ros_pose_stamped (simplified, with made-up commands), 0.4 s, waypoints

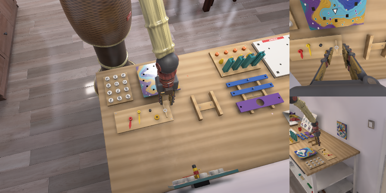R 568 -424 86, 9 -6 -99, 86 50 4, 34. Base. Camera 617 -806 884, -18 41 -89, 94 34 -3
pose: {position: {x: 0.5682, y: -0.4241, z: 0.0859}, orientation: {x: 0.499, y: 0.865, z: -0.004, w: 0.053}}
gripper: {position: 0.0339}
base: {forward: 0.0000, left: 0.0000, turn_left: 0.000}

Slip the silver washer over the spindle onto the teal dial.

pose: {position: {x: 0.5776, y: -0.4406, z: 0.0406}, orientation: {x: 0.466, y: 0.885, z: 0.001, w: 0.001}}
base: {forward: -0.0001, left: -0.0002, turn_left: 0.000}
